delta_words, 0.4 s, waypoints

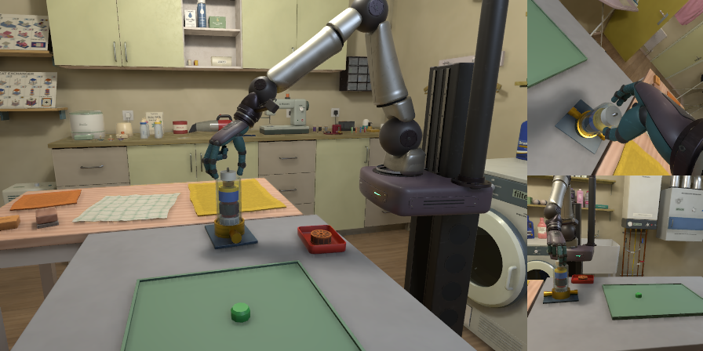R -95 188 865, 0 100 -1, -88 0 -47, 55, tips 15 12 124, 23 81 125, 7 81 126, -10 41 64, -22 40 58. Base. Camera 1187, 0 22 97, 100 0 0

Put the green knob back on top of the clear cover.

R up 23 close 1t500500500i500500500m500500500r500500502l501500501 B500500500
